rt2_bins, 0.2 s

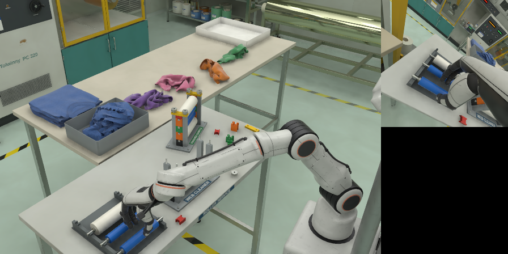R 601 487 83, 1 0 -100, 99 -14 1, 41, tips 21 36 177, 33 98 178, 9 98 178, -14 57 94, -30 55 84. Base. Camera -46 1205 1103, 44 -71 -54, -85 -53 0

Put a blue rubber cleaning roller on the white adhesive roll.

0 130 130 112 129 128 128 182 128 131 128 128 126 127 128 126 128 128 128 128 128 128 128 128 128 128
